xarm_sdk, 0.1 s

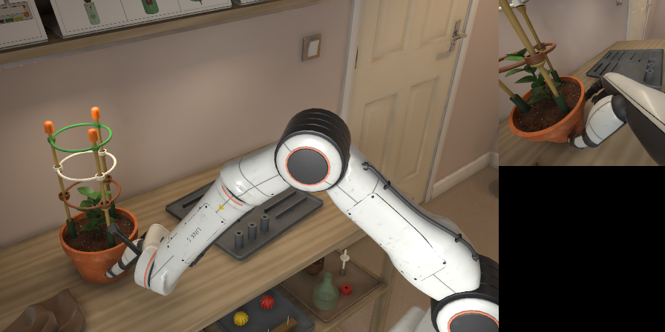R 771 217 58, 69 26 -67, 35 -94 0, 63, tips 19 9 177, 20 123 179, 9 64 89, -14 62 79, -31 59 72. Camera -91 653 887, 61 -60 -52, -70 -71 1
arm.set_servo_cartesian([771.3, 217.1, 57.8, -180.0, -47.6, 20.3])
arm.set_gripper_position(393)
arm.move_thumb(19.1, 9.3, 177.2)
arm.move_index(20.3, 123.1, 178.6)
arm.move_middle(8.8, 64.3, 88.6)
arm.move_ring(-14.0, 61.6, 79.3)
arm.move_little(-31.4, 59.4, 71.9)

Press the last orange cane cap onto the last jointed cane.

arm.set_servo_cartesian([732.9, 203.8, 65.6, -179.9, -47.6, 20.2])
arm.set_gripper_position(461)
arm.move_thumb(19.1, 1.3, 176.2)
arm.move_index(20.3, 132.1, 177.6)
arm.move_middle(8.8, 63.3, 91.6)
arm.move_ring(-14.0, 60.6, 81.3)
arm.move_little(-31.4, 58.4, 73.9)
